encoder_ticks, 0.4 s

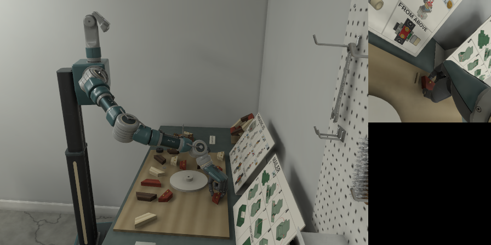R joints 47 54 -62 59 36 -48 46, 610 -514 891, -9 -18 -98, 88 -47 1, 14, tips 15 26 124, 15 66 125, 7 44 72, -10 41 64, -21 39 57. Torso joints 835. Base. Camera 328 -1614 1648, 11 93 -35, 99 -12 0
2584,2663,1345,2724,2459,1507,2575,14,15,26,124,15,66,125,7,44,72,-10,41,64,-21,39,57,835,0,0,2048

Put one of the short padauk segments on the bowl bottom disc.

2588,2719,1352,2839,2482,1470,2542,0,16,40,120,17,51,121,7,44,67,-10,41,59,-20,39,55,835,0,0,2048
